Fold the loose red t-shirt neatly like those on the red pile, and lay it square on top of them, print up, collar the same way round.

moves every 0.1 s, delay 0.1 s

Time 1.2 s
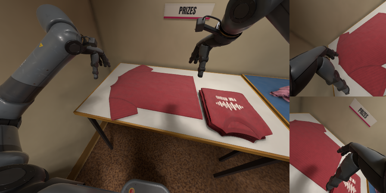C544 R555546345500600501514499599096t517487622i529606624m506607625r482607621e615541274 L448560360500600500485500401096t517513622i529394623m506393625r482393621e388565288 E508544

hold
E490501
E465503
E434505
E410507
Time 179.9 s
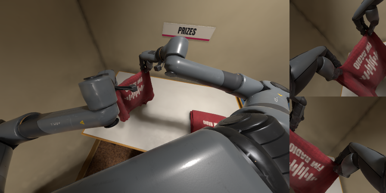C555 R500588359481597516429475566001t516533623i524550625m506552626r487548621e608570297 L465589325493597524528525407000t517466623i524450625m506451625r487452621e393574262 E480555

L503496490 B448500501
B442500501
R501499498501501500500 B439500501
R500500501 B440500501
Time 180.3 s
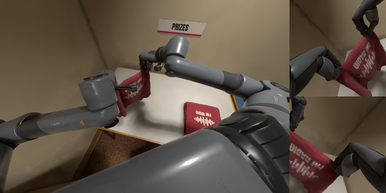C555 R499587359481597518429474566001t516533623i524550625m506552626r487548621e605570304 L465588325492597525528526407000t517466623i524450625m506451625r487452621e391574269 E480555

B445500501
B453500500
B464500500
B476500500
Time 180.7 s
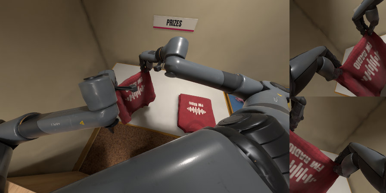C555 R499587359481596518430474566001t516534623i524550625m506552626r487548621e605570303 L465588325492597525528526407000t517466623i524450625m506451625r487452621e391574268 E480555

B490500500
B498500496
B501500488
B501500477
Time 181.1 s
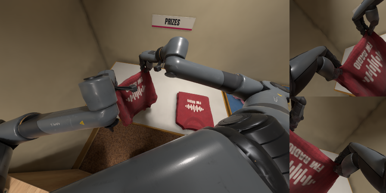C555 R499588359481597518430474566001t516534623i524550625m506552626r487548621e607570299 L465588325492597524528526407000t517466623i524450625m506451625r487452621e393574265 E480555

B500500467
R504498496 B500500458
B500500450
L501500500 B500500443
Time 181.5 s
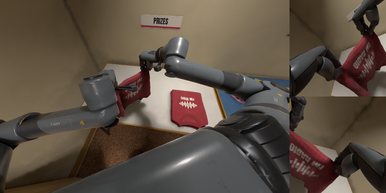C555 R499587359481597518430474566001t516534623i524550625m506552626r487548621e606570300 L465588325492597525528526407000t517466623i524450625m506451625r487452621e392574266 E480555

R500501502 L500501502 B500500438
L500500501 B500500432
R501499500 B500500427
B500500422
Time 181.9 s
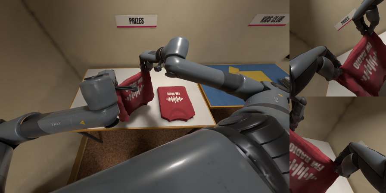C555 R500588359481597518430474566001t516534623i524550625m506552626r487548621e607570299 L465588325492597524528525407000t517466623i524450625m506451625r487452621e393574265 E480555

B500500420
B500500419
R500500500 B500500418
B500500419
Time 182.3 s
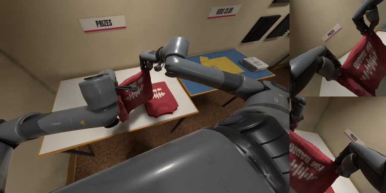C555 R500588359481597518430474566001t515534623i524550625m506552626r487548621e607570299 L465588325492597524528526407000t517465623i524450625m506451625r487452621e392574265 E480555

B500500421
R501499499 B500500425
B500500429
B500500435
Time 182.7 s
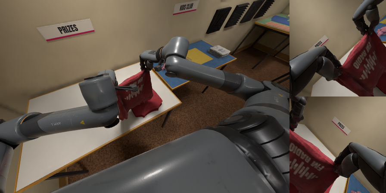C555 R500588359481597518430474566001t515534623i524550625m506552626r487548621e607570299 L465588325492597524528526407000t518465623i524450625m506452625r487452621e392574265 E480555

B500500441
B500500448
B500500456
R499500499 B500500465
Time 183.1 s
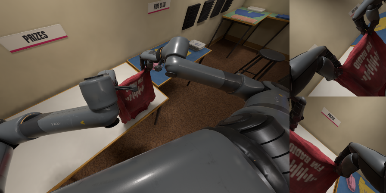C555 R500588359481597518430474566001t515534623i524550625m506552626r487548621e606570301 L465588325492597524528526407000t518465623i524450625m506452625r487452621e392574263 E480555

Rm500486493 B500500474
R498499500 B500500483
L497500499 B500500492
hold
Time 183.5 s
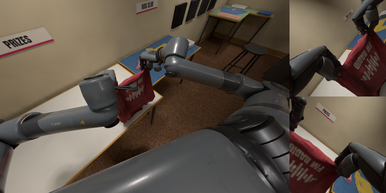C555 R499588359481597518430474566001t515534623i524550625m506552626r487548621e606570300 L465588325492597524528526407000t518465623i524450625m506452625r487452621e392574265 E480555

hold
hold
hold
hold
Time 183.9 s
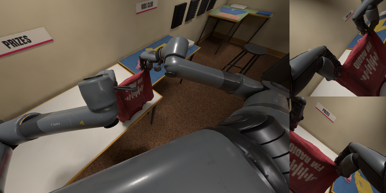C555 R499588359481597518430474566001t515534623i524550625m506552626r487548621e607570300 L465588325492597524528526407000t518465623i524450625m506452625r487452621e392574265 E480555

hold
hold
hold
hold
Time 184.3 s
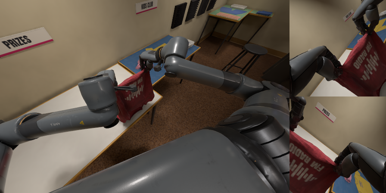C555 R499588359481597518430474566001t515534623i524550625m506552626r487548621e607570300 L465588325492597524528526407000t518465623i524450625m506452625r487452621e392574265 E480555

hold
hold
hold
hold
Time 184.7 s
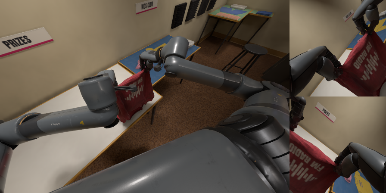C555 R499588359481597518430474566001t515534623i524550625m506552626r487548621e607570300 L465588325492597524528526407000t518465623i524450625m506452625r487452621e392574265 E480555

hold
hold
hold
hold
